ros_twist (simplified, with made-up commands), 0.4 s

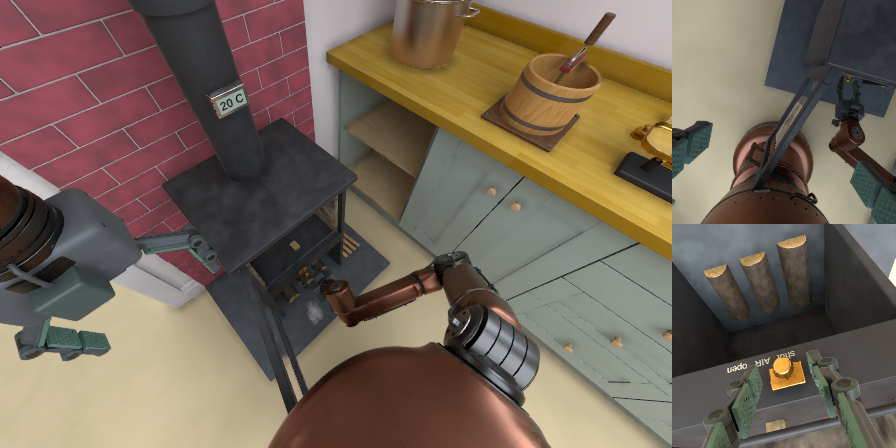R 609 -199 407, 68 0 -73, 0 100 0, 52. L 507 64 1036, 0 0 -100, 0 -100 0, 138. Camera 287 -46 1380, 37 -35 -86, -69 -73 0

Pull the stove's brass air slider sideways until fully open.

right_twist: {linear: {x: 0.009, y: 0.001, z: -0.013}, angular: {x: 0.00, y: 0.00, z: 0.00}}
right_gripper: {position: 0.011}
left_twist: {linear: {x: 0.000, y: 0.000, z: 0.000}, angular: {x: 0.00, y: 0.00, z: 0.00}}
left_gripper: {position: 0.138}
